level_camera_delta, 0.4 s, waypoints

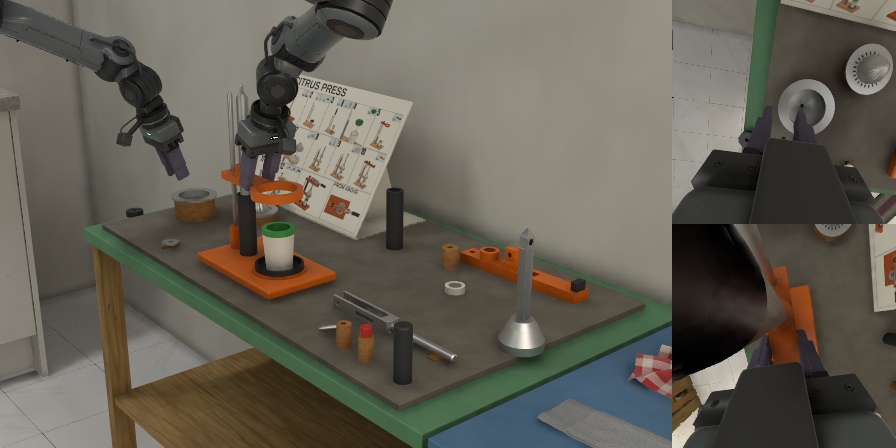R -150 508 1701, -22 93 30, 80 0 60, 38. L -354 589 2042, 27 94 21, 60 0 -80, 32. Base. Camera 1467, 0 33 94, 100 1 0

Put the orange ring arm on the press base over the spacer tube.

R501519500500500500462 L500500500
